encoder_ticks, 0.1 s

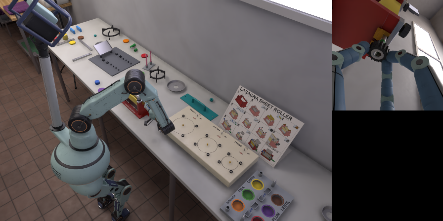R joints 42 42 111 68 98 -164, 390 -75 133, 31 95 -8, 2 8 100, 19, tips 0 -39 149, 7 2 145, -6 2 145. Torso joints 261. Base. Camera -411 -1020 1250, 52 51 -69, 70 -71 0
2522,2528,3309,2825,3168,187,19,0,-39,149,7,2,145,-6,2,145,261,0,0,2048

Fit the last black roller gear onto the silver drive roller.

2512,2523,3321,2834,3161,181,4,0,-33,148,2,-2,142,0,-3,141,261,0,0,2048
